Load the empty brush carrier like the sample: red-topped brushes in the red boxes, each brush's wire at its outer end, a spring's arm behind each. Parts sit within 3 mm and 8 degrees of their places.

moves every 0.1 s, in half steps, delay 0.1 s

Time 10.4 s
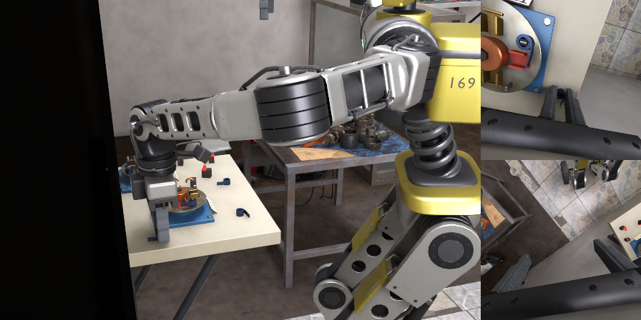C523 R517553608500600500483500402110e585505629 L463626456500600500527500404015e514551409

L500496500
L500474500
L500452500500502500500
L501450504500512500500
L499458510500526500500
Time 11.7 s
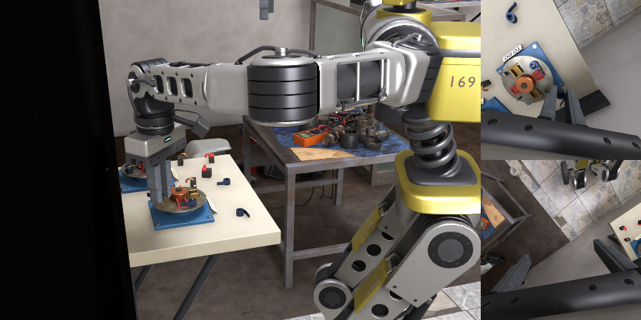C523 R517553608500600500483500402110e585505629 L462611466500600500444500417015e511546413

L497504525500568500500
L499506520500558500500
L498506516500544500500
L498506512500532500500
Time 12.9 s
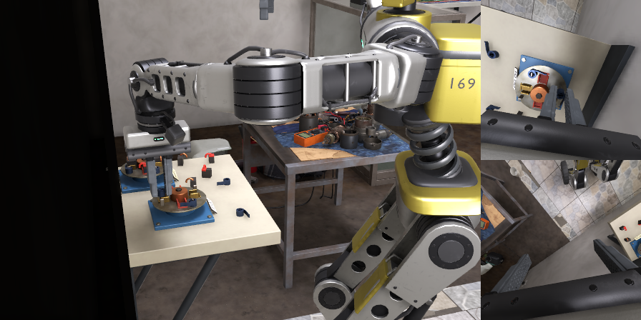C523 R517553608500600500483500402110e585505629 L461613473500600500404500471015e507548418

L500514500
L500514500
L500514500
L500512500
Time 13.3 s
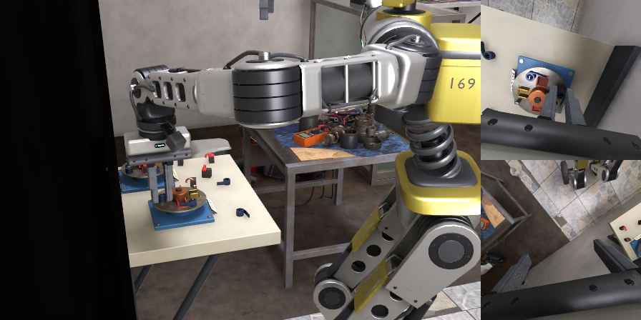C523 R517553608500600500483500402110e585505629 L461616473500600500404500471015e507549418

L500510500
hold
hold
L500500500
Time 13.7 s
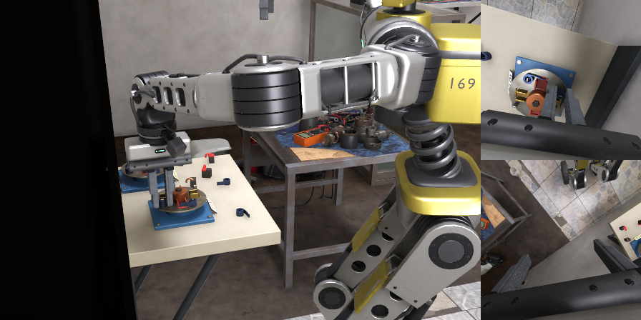C523 R517553608500600500483500402110e585505629 L461618473500600500404500471015e507550418

hold
L500500500500500500510
L500500500500500500507
hold
hold
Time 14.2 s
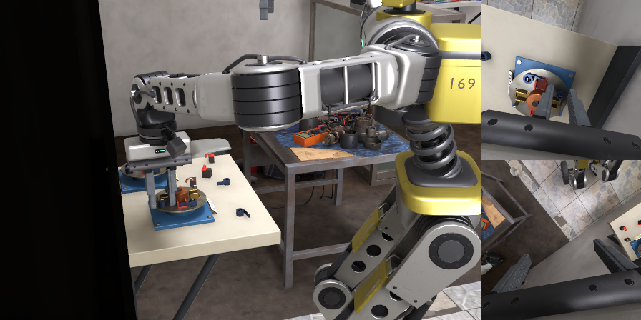C523 R517553608500600500483500402110e585505629 L461618473500600500404500471025e507550418

L500496500
L500478500e502482500
L502460502500502500500e502478500
L510460515500512500500
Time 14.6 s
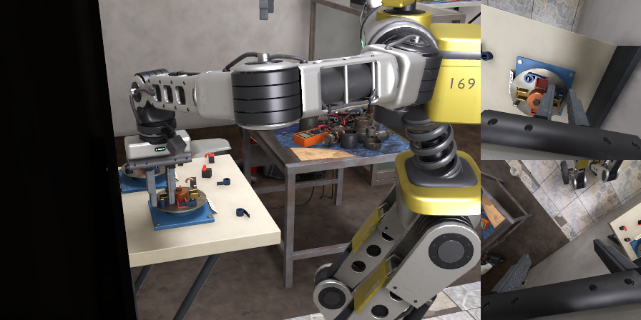C523 R517553608500600500483500402110e585505629 L461616473500600500404500471022e507548418

L520472527500526500513
L533484546500544500500
L545492560500558498500
L553502573500568498500
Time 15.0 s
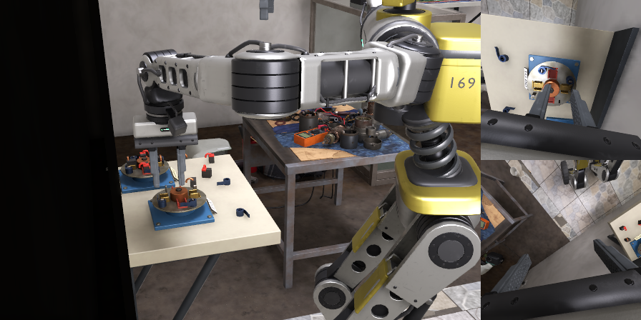C523 R517553608500600500483500402110e585505629 L466609479500600500400500491035e506546419

L558510579500576500500e474498542
L560518580500578500500e473496548
L558524581500576500500
L555530575500570500500
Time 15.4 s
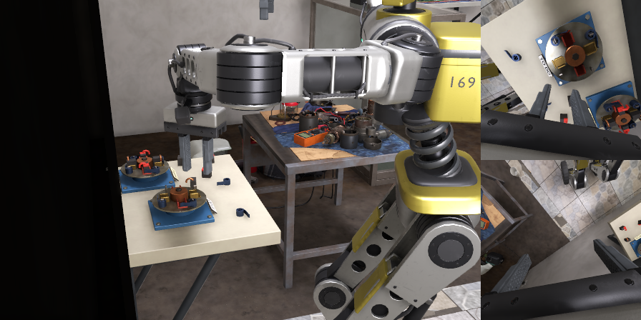C523 R517553608500600500483500402110e585505629 L478611496500600500411500545035e500545428

L548532566502562500500
L537532549502550500500
L527526534502534500500
L515516518500518500500
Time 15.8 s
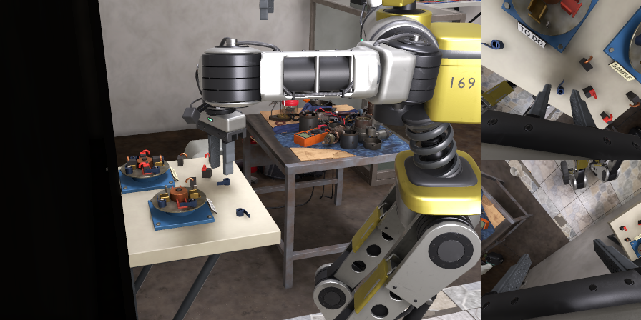C523 R517553608500600500483500402110e585505629 L489618510500600500442500582035e495549440

hold
hold
hold
hold
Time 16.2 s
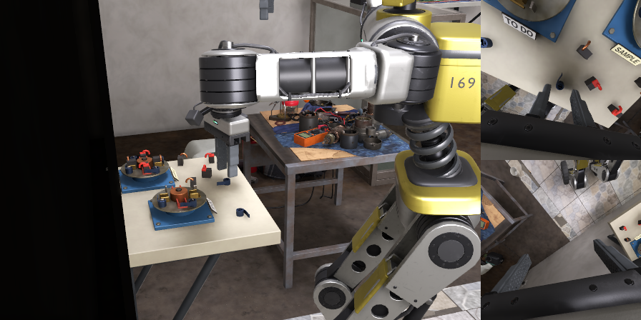C523 R517553608500600500483500402110e585505629 L491620513500600500449500586035e494550442

L502516498500508500493
L502532498500516500500
L502528498500512498500
L500514500
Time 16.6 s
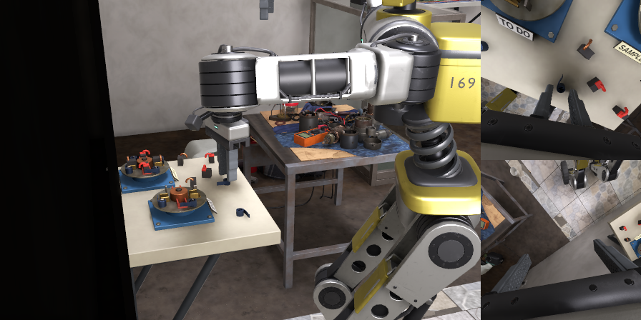C523 R517553608500600500483500402110e585505629 L491624512500600500454500589028e494552442

L500506500
L500502500500500502472
hold
hold
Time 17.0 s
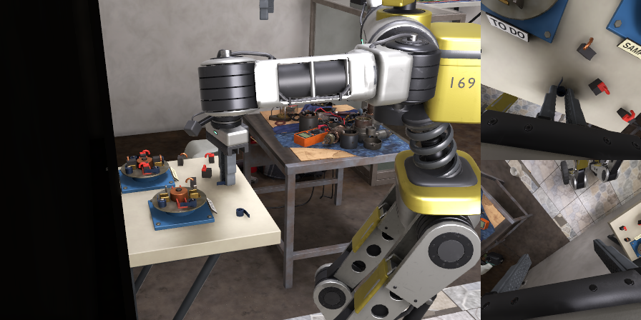C523 R517553608500600500483500402110e585505629 L491626512500600500456500590015e494553442

hold
hold
L500490500
L500480498500498500500e501486496
L495474491500486498500e504478487
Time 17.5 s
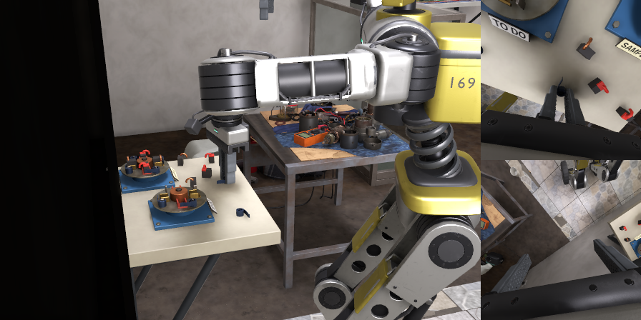C523 R517553608500600500483500402110e585505629 L491624512500600500456500590015e494553442

L489474481500472498500
L482472472500454500500
L477472465500438500500
L472474458500428500500
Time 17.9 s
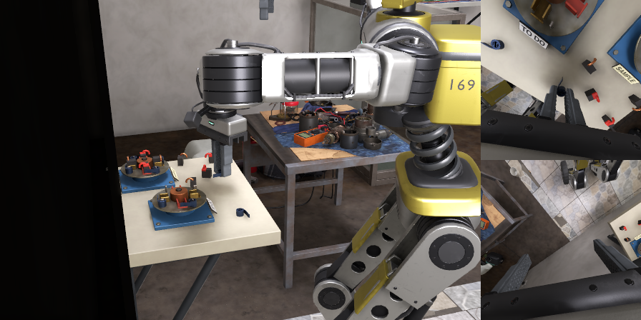C523 R517553608500600500483500402110e585506629 L488618507500600500433500574015e496549438

L469476454500420500500
L469478452500418500500e519488461
L469484452498418500500e517484467
L469492456498424500500
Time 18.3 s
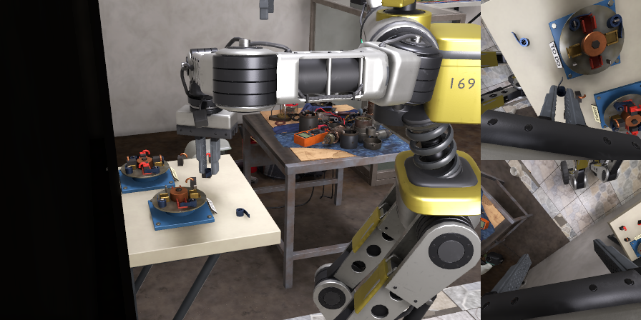C523 R517553608500600500483500402110e585505629 L481613497500600500402500522015e500547429

L474496461500432500500
L480498471500448500500
L485502478500464500500
L492502489500480500500
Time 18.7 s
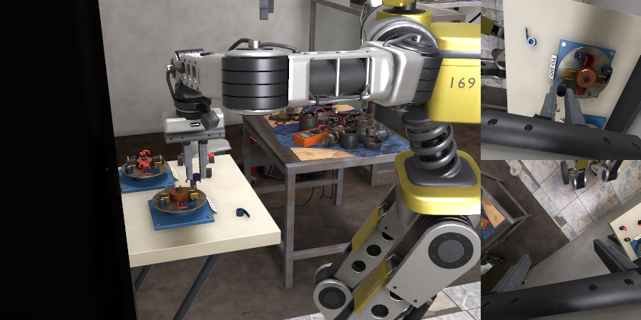C523 R517553608500600500483500402110e585505629 L476612489500600500403500476015e503546424

hold
hold
L500506500
L500512500500502500500
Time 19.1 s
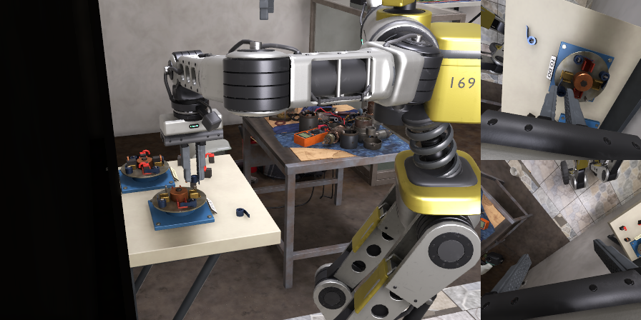C523 R517553608500600500483500402110e585505629 L475612488500600500405500470015e504547423

L500514500
L500514500
L502514500
L502514500
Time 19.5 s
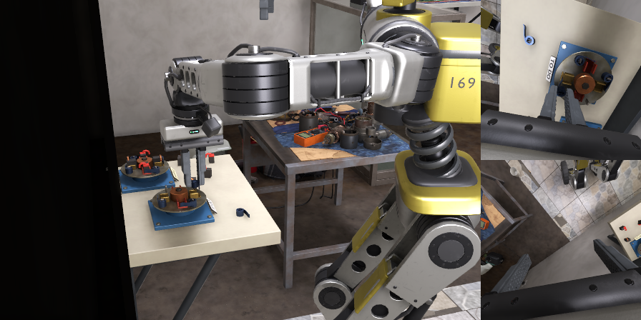C523 R517553608500600500483500402110e585505629 L475615488500600500404500471015e503548423

L500512500
L500510500
L500506500
hold
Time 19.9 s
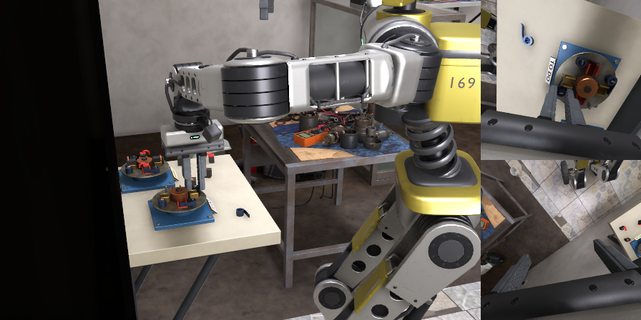C523 R517553608500600500483500402110e585505629 L476618488500600500404500471015e503549423

hold
L500500500500500500510
L500500500500500500507
hold
hold
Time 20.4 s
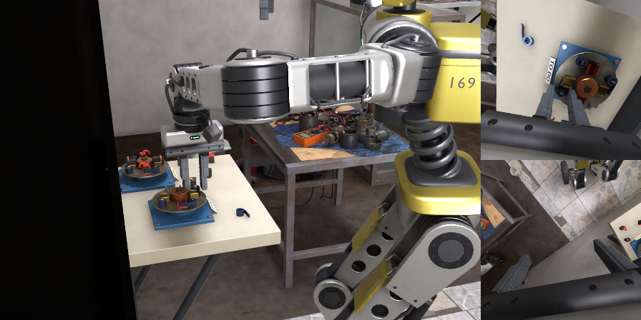C523 R517553608500600500483500402110e585505629 L476618488500600500404500471022e503549423

L500490500
L500468500
L498462512500504500500e495478511
L495474535500512500500
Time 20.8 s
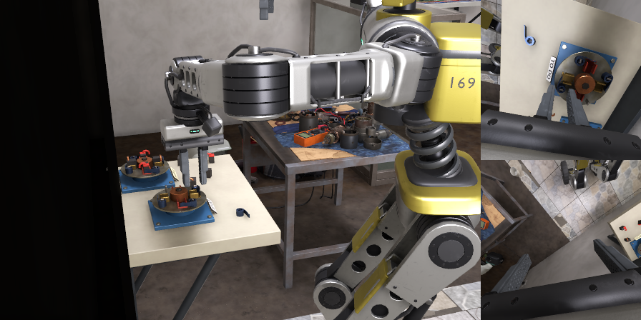C523 R517553608500600500483500402110e585505629 L476614489500600500404500471022e503548423

L490492560500518500509
L489508578500524500500
L489524578500526500500
L491538566500522500500
